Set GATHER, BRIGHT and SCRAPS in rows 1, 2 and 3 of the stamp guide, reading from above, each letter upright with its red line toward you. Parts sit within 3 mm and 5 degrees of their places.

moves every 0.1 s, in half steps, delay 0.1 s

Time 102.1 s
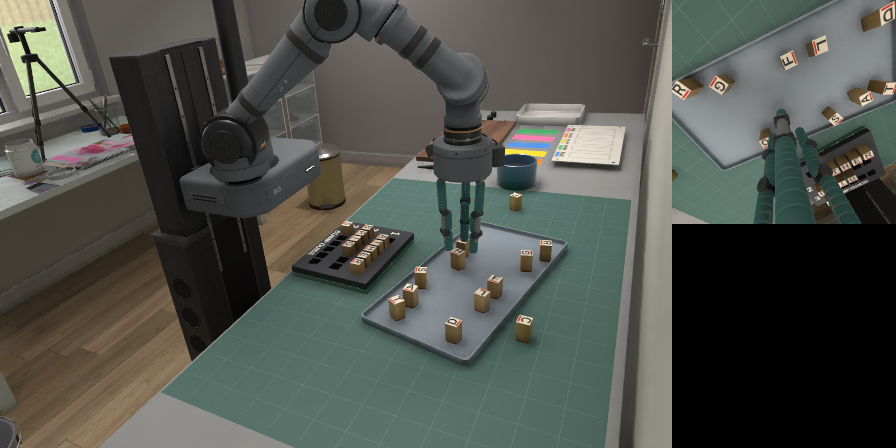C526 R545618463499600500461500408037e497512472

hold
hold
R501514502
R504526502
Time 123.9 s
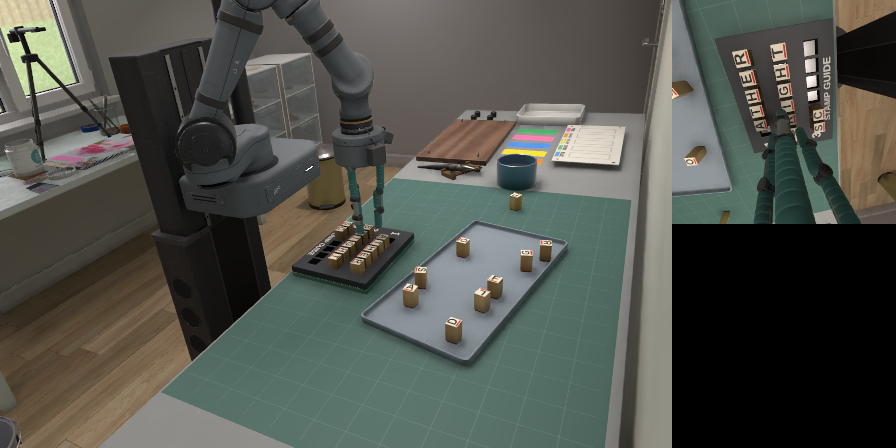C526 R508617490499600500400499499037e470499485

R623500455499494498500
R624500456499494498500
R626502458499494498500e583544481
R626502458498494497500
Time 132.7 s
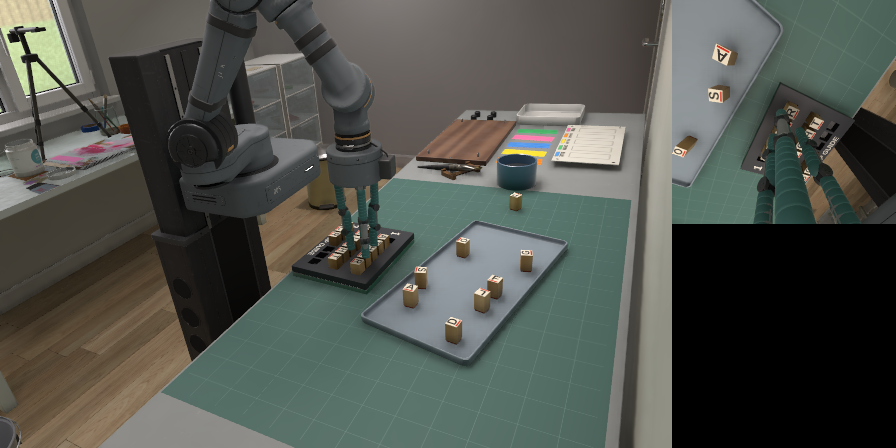C526 R502617463499600501428500430037e467499471

R563500406497424499500
R555500413497430499500e535532458
R550500426497440499500
R536500445499456498500
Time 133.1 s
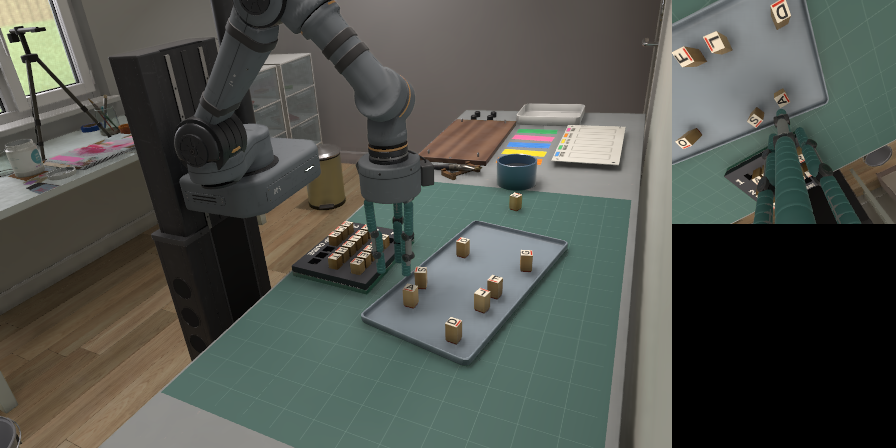C526 R514617444499600501474501403037e476505461

R525502465499470498500
R512506482497484499500
R504508495
R500506500
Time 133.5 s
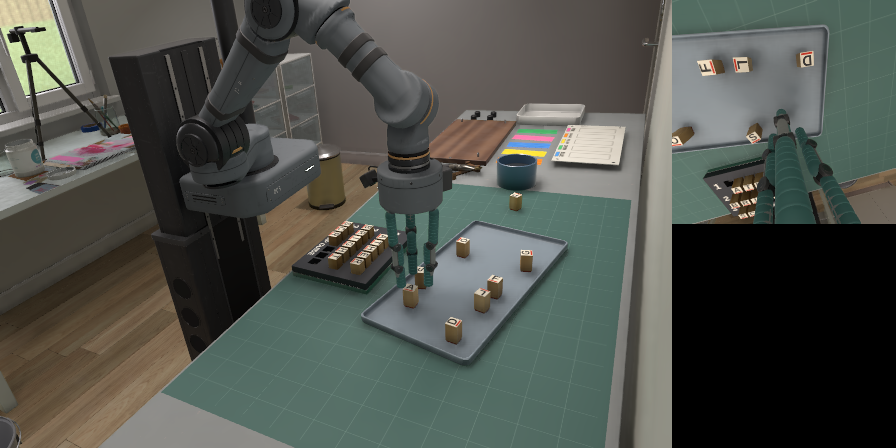C526 R519618437499600500494500400037e479507458

hold
hold
R502512503
R503526505
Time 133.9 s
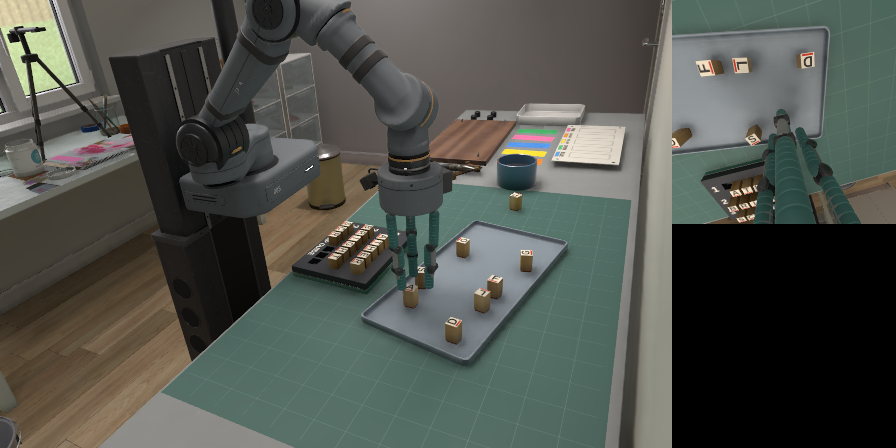C526 R519618437500600500493500400037e479508458

R502532503501500497500
R500530500
R499522498
R500516500500500500477
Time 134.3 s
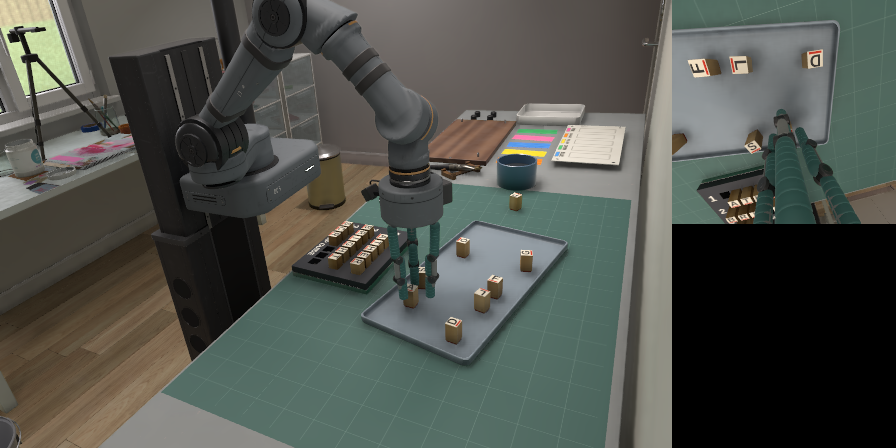C526 R519624438501600500493500400037e481510457

hold
hold
hold
hold
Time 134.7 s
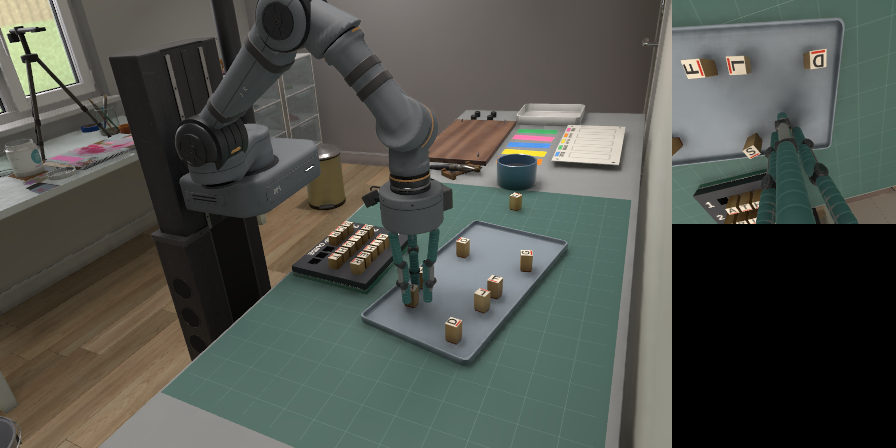C526 R519626438501600500493500400025e482511457

hold
hold
hold
R497498502500504500500
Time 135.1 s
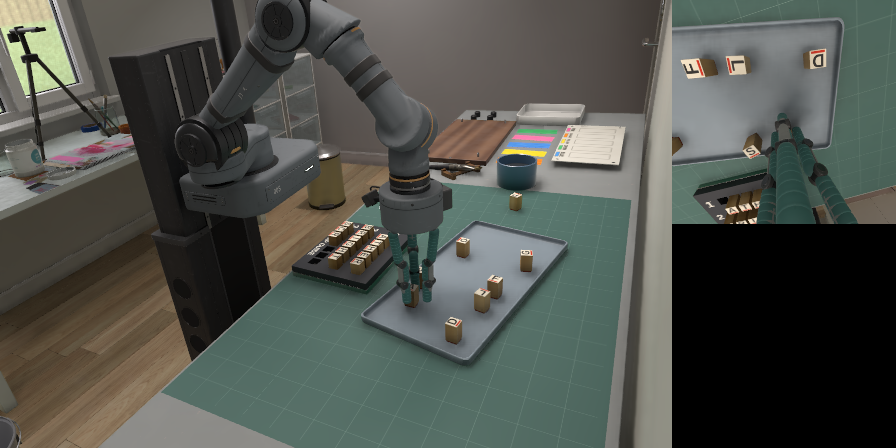C526 R519626438501600500493500400024e482511457

R485478517500516500500
R469454537500534500500
R448438563500556500500
R430436582501576502500
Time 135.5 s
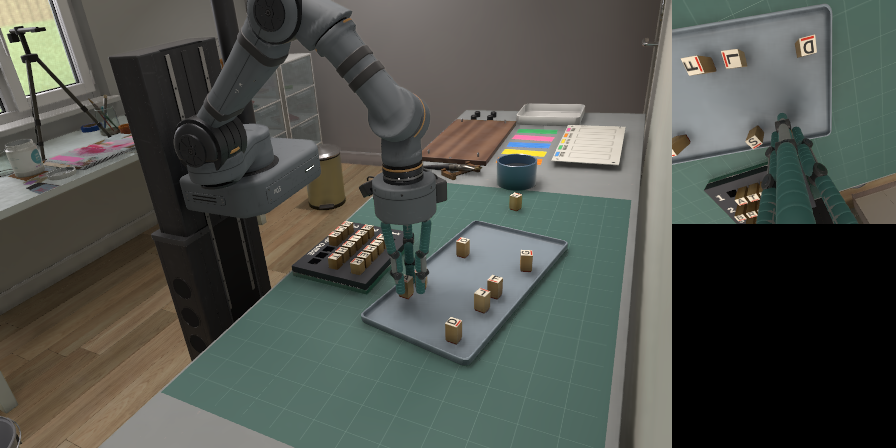C526 R515620443501600499475500403024e473503463

R419454594501588502500
R414478602504592502500
R413494605504594502500
R414500602503594501500e433482547
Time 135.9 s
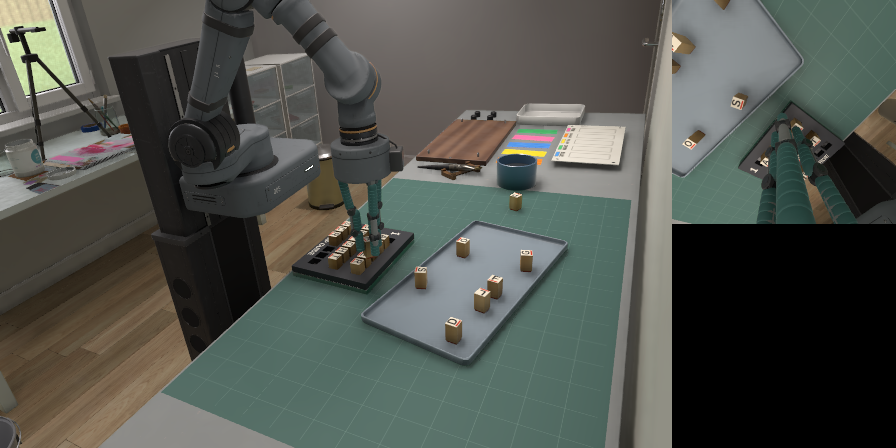C526 R497611464501600499421500439024e456494476

R422502592503586501500e433492544
R430506580503574501500e449496536
R450524559504554502500e483502525
R470540539504534502500
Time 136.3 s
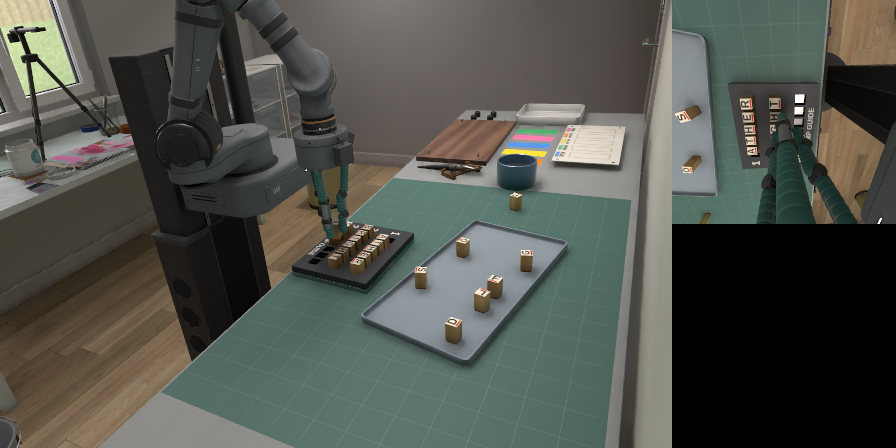C526 R481612483501600498400500494024e445493484

R487538520503518501500
R496524508
R498512501
hold
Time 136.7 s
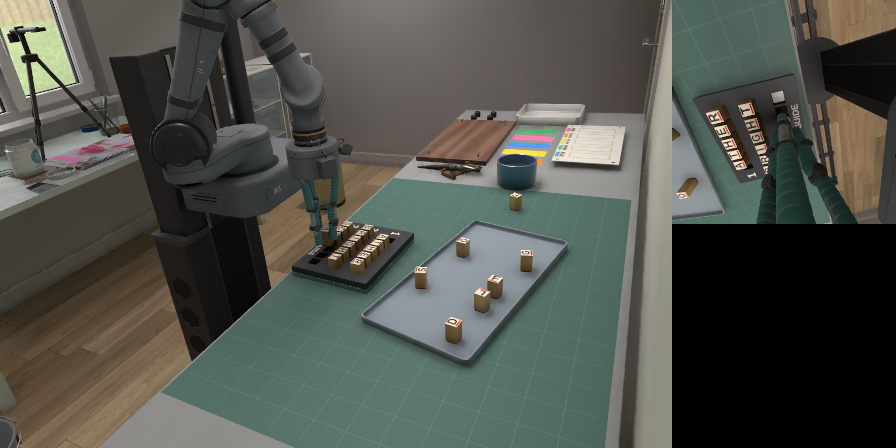C526 R478619486500600499400500506024e449495486

hold
hold
R500506500501504502500
R501512502501508502500
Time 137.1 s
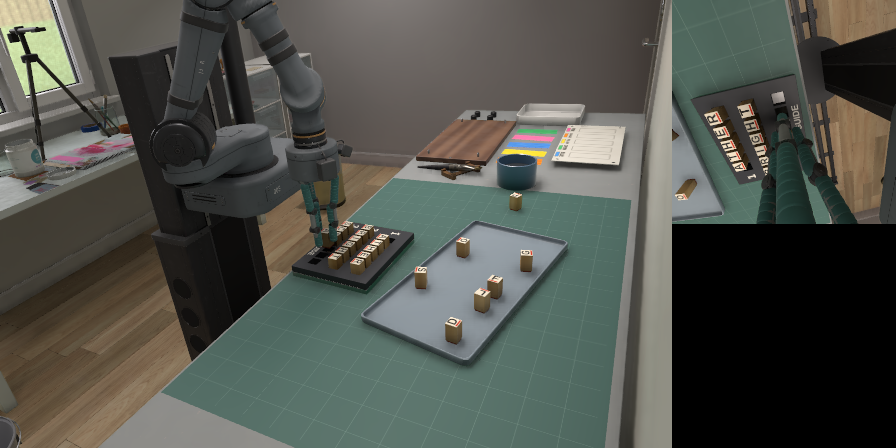C526 R479620486499600500400500507024e450495486

R501516502
R500516500
R500520500
R500520500
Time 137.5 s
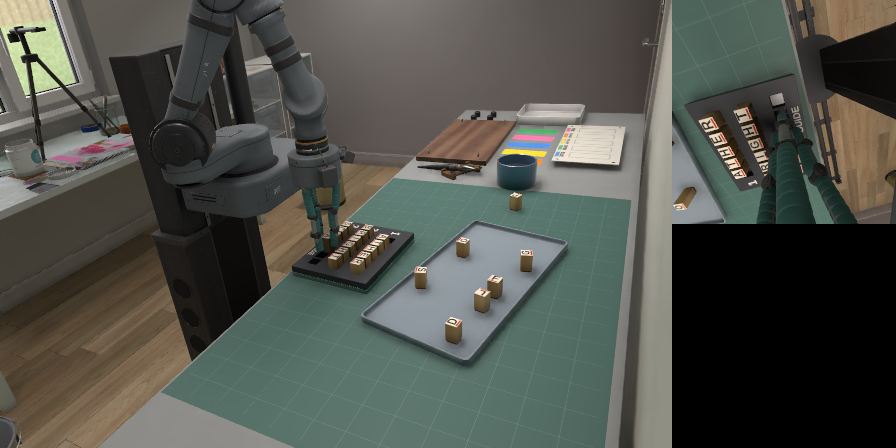C526 R479624486499600500400499509024e454497486

R500512500
R500504500
hold
hold
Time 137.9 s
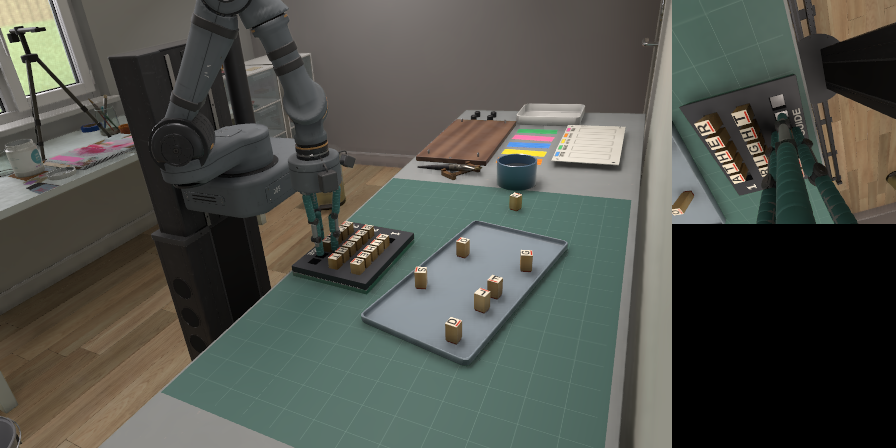C526 R479625486500600500400500509024e455498486

R500502500501500502513
hold
hold
hold
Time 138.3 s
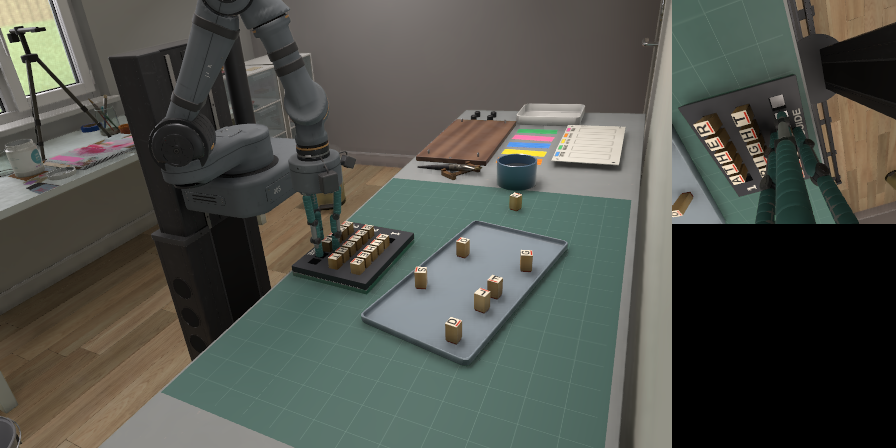C526 R479625486499600500400499509037e455498486

hold
hold
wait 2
R500478500
R503456498
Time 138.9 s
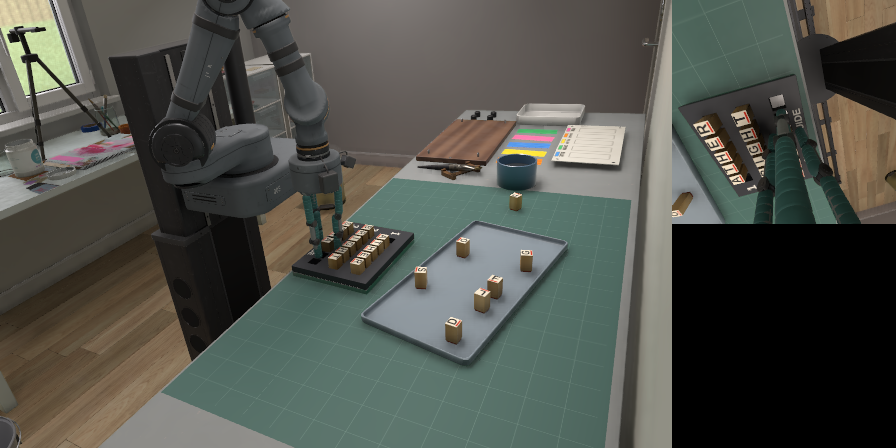C526 R479623486499600500400499509037e454497486

R520458494500498500500
R542474487500496500500
R573488476500494500500
R596496468500490500500
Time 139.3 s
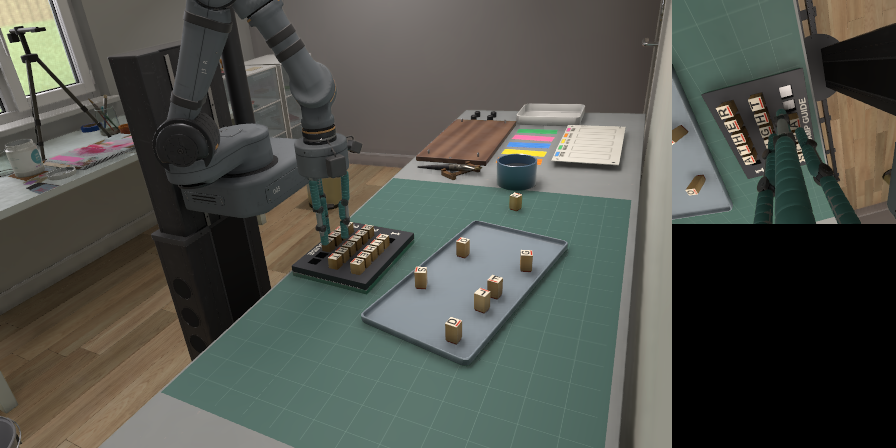C526 R488617483499600500400499506037e454495483

R610500463500488500500
R616500462499488498500
R619500462497488499500
R619502462497488499500
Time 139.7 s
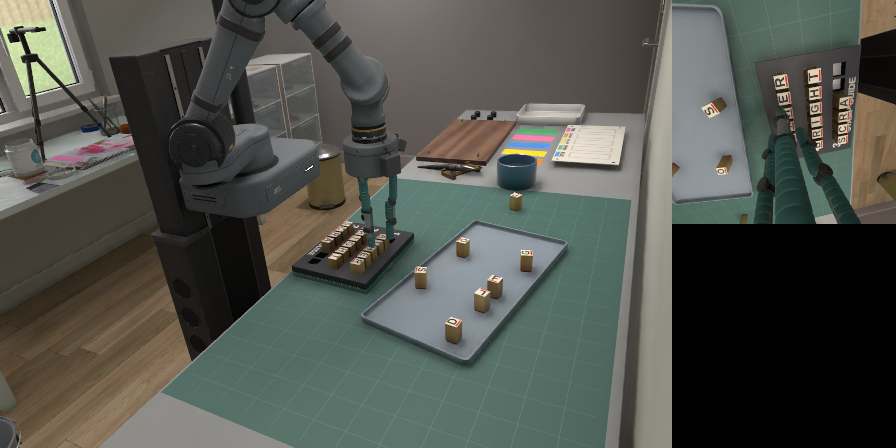C526 R512617475498600501400498497037e472501478

R619502462498490497500
R618500461498490497500
R616500462498488497500e577544483
R618500461498488497500e580548483
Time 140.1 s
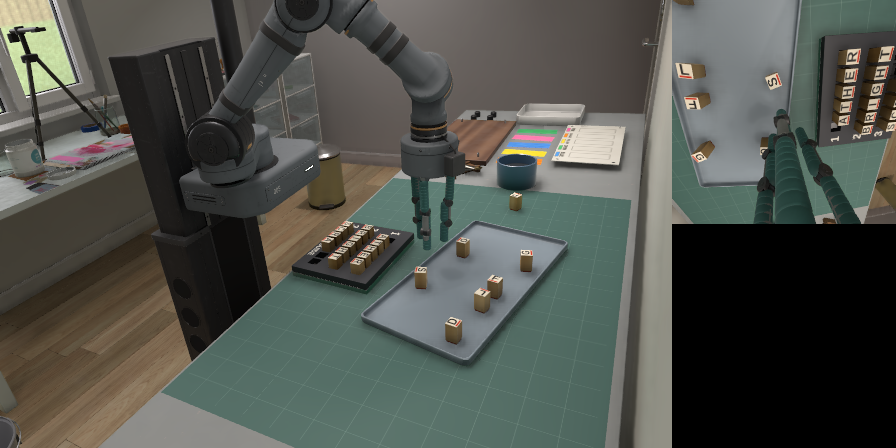C526 R538617467499600501401499489037e491510474

R618500461498488497500e586548484
R617500463499488498500e589550487
R607502466499490498500e579552489
R593502470498492497500
